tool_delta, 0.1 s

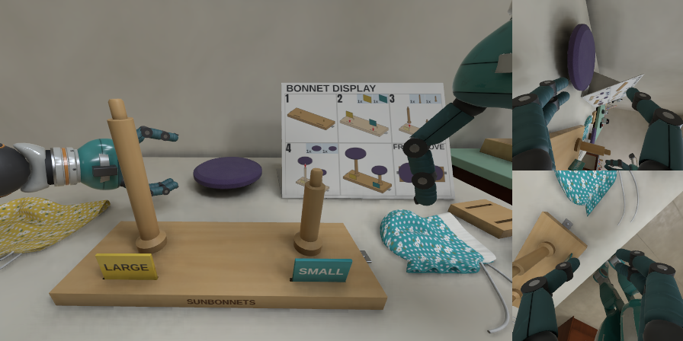R 202 104 160, 0 100 0, 70 1 -71, 52, tips 0 -35 146, 12 34 146, -12 34 146. L -183 153 404, 70 21 68, 15 -98 14, 84, tips 0 52 146, 12 -50 147, -12 -50 147. Base. Head 0 23. Camera 265, 0 40 92, 100 0 0

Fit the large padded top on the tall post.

R500500500t500500500i500500500m500501500 L500472520501500499498t500499500i500502500m500502500 B500500500
